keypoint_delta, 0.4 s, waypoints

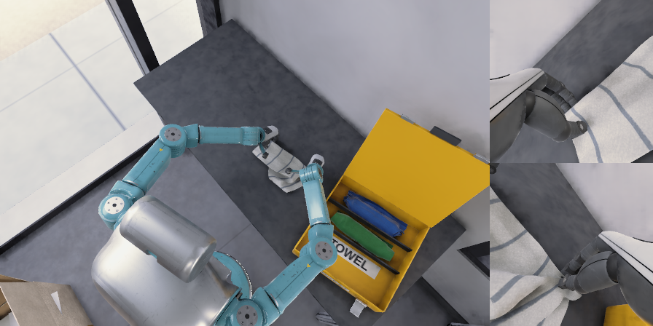R 223 1314 514, 0 100 0, 50 0 87, 0, tips 15 38 126, 21 51 126, 4 52 126. L 50 1309 643, 0 100 0, -69 0 -72, 26, tips 15 -26 124, 21 -67 125, 4 -67 125. Base. Camera 1339, -4 92 39, 100 4 0

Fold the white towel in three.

R500500500t504535484i497477489m501489494 L516499487505501505498500499t500500500i500500500m500500500 B500500500
